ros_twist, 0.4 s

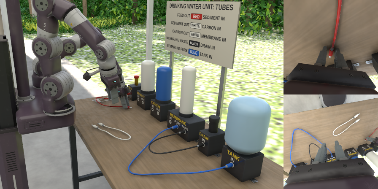R 271 -276 253, 22 20 -96, -4 98 20, 28. L 531 181 19, 21 -20 -96, 69 73 0, 28. Base. Camera -117 -1291 636, 43 84 -32, 89 -45 2

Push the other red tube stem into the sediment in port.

right_twist: {linear: {x: -0.001, y: 0.000, z: 0.000}, angular: {x: 0.00, y: 0.00, z: 0.00}}
right_gripper: {position: 0.028}
left_twist: {linear: {x: 0.001, y: 0.001, z: -0.006}, angular: {x: 0.00, y: 0.00, z: 0.00}}
left_gripper: {position: 0.028}
cmd_vel: {linear: {x: 0.000, y: 0.000}, angular: {z: 0.000}}
